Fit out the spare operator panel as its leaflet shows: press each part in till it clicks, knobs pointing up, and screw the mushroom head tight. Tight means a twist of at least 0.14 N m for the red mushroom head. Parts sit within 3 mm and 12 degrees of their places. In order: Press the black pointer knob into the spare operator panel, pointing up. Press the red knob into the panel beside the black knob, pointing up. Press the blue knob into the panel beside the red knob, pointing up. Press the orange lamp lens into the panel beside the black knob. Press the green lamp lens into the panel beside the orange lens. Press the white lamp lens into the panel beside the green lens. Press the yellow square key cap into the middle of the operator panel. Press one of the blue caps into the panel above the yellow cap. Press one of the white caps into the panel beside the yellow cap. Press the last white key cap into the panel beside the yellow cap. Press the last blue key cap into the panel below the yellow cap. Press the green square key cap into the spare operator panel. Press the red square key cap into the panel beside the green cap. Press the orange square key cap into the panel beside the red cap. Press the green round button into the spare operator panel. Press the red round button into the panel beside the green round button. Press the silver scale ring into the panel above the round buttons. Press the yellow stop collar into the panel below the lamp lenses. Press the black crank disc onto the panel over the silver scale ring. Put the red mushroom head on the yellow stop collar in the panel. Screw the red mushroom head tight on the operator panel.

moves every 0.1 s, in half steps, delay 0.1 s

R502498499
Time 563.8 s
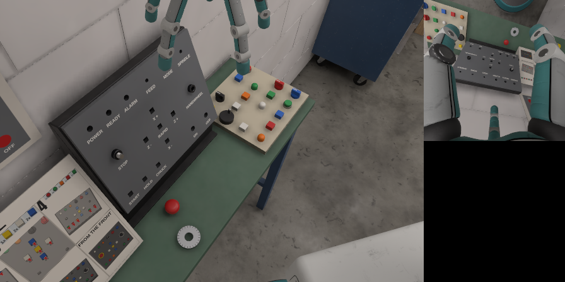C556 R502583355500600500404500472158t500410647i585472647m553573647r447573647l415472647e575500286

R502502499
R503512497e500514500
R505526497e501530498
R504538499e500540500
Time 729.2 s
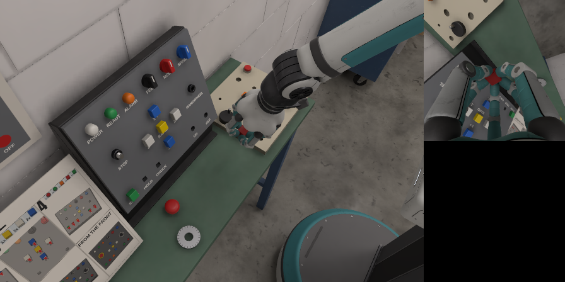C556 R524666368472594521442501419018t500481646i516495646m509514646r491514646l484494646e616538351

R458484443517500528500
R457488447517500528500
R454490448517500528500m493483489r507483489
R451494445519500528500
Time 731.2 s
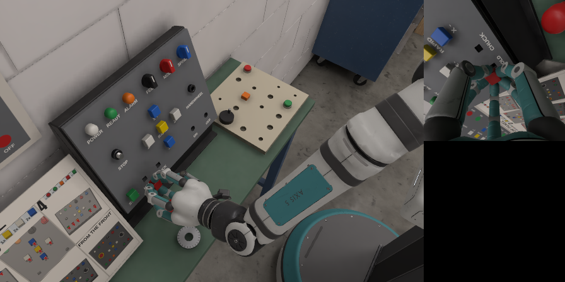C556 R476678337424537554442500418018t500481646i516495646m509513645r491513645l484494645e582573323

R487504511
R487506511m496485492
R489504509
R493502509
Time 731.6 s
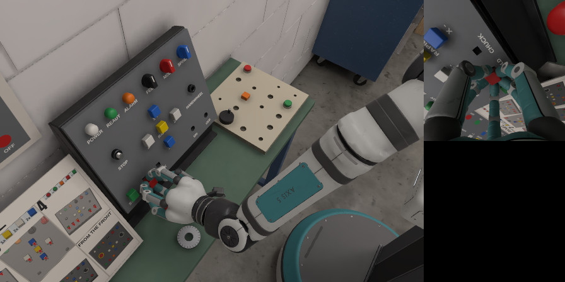C556 R473680340424537554442500418018t500481646i516495646m509513645r491513645l484494645e580575324

R494502507
R494502507m496486492r505486492l520502488
R493502509
R492502508
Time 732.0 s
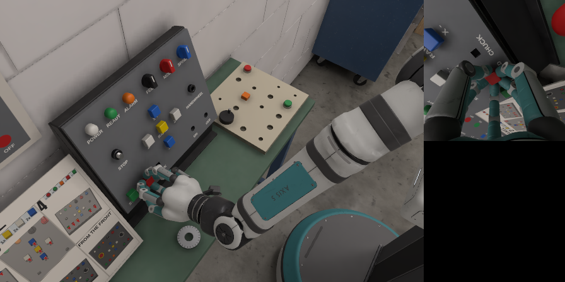C556 R471681341424537554442500418018t500481646i516495646m509513645r491513645l484494645e579577325

R494502507
R493502509
hold
R494502507
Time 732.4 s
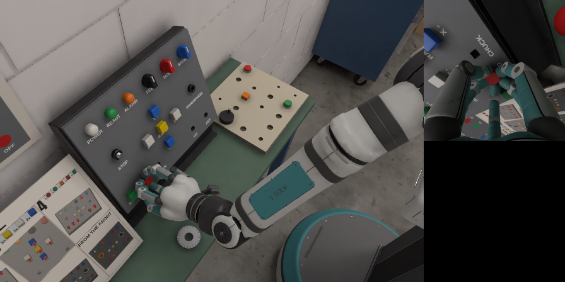C556 R470681341424537554442500418018t500481646i516495645m509513645r491513645l484494645e578578325

hold
Rt500518490i480502488m497486493r504486493
hold
R496500505
R501498502
R504496501
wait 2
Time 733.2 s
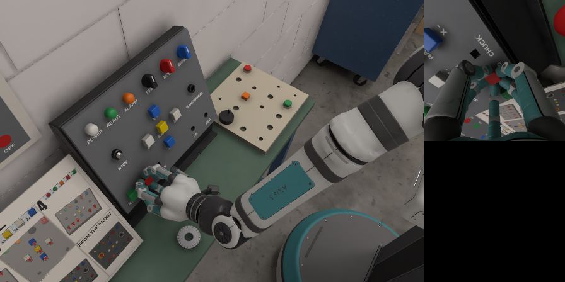C556 R470681341424537554442500418018t500481646i516495645m509513646r490513646l484494645e578577325

Rt500513493i485502492m497491496r503490495l515501492
R501498502t500504498i496500498m499497499r501497499l504500498
Rt500499500i501500500m501500500r499500500l499500500
Rm501500500r499500500
Rt500499500m501500500r499500500
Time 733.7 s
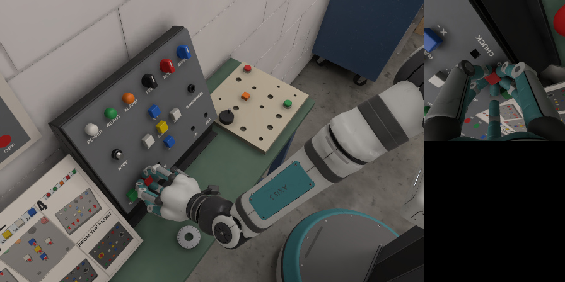C556 R470681341424537554442500418021t500479647i517495646m510514646r490514646l482494646e578577325

Ri500499500m501501500r499501500l500499500
Rt500497500i502499500m502502500r498502500l498499500
Rt500497499i503498499m503502499r498502499l497498499
Rm502502499
R506496500i501500500m501501500l499500500
R520488489498500499500t500498501i503499501m502503501r498503501l498500501
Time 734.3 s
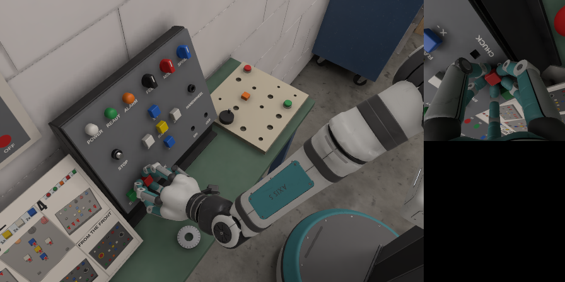C556 R470681342424537554442500418027t500476646i520493645m512516645r488516645l480493645e578577326

R537476477497500497500t500499501i503499501m502503501r498503501l497500501
R556458478492500490500i503499501m502503501r498503501
R570444488488500482500
R573434512484500477500l499500501
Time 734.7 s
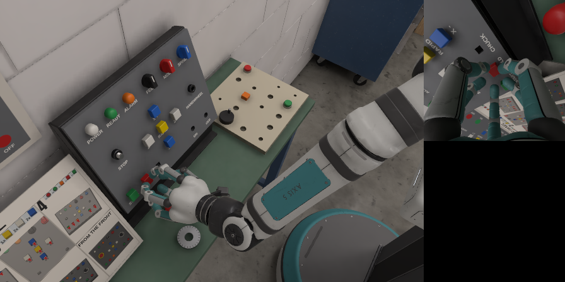C556 R477677338426542552442500418033t500475647i523492646m514519646r486519646l477493646e584570325

R573432537479502471500r499501500
R567440558477502469500i501500500
R560454568477500469500
R551466572479500469500
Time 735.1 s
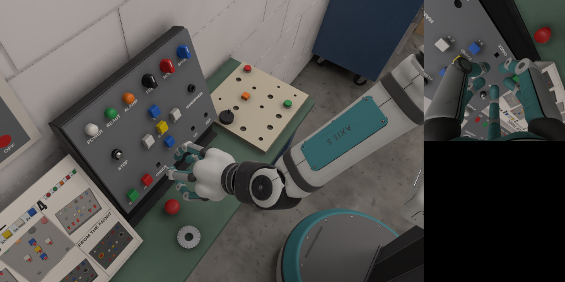C556 R494663346438565544442500419034t500475647i524492646m514520647r485521646l476492647e603547336

R545474571481500472500
R541484569481500472500
R537490568482502474500
R535494568482502474500
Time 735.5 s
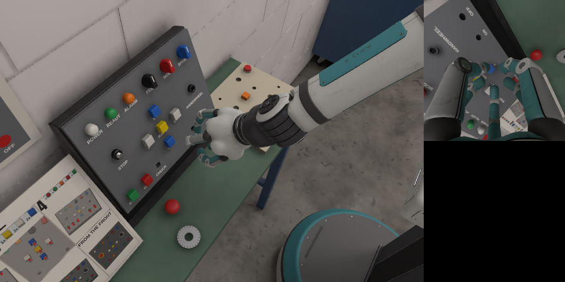C556 R503659359451580535442500418034t500475647i524492646m515520647r485521646l476492647e610542344

R535500570482500474500
R535504574480498474500
R538510581479500471500
R540516588479500469500
